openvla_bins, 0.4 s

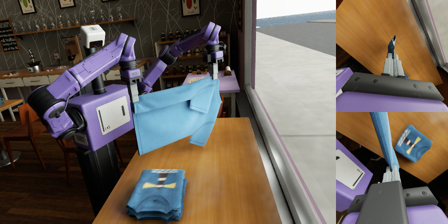R -138 -54 926, 11 93 36, 53 25 -81, 5. L 226 -175 1126, 11 93 35, 53 24 -82, 4. Base. Camera 1444, -11 -93 -35

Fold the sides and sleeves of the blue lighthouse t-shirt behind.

133 128 113 126 116 122 0 121 124 130 126 116 123 0 128 128 128
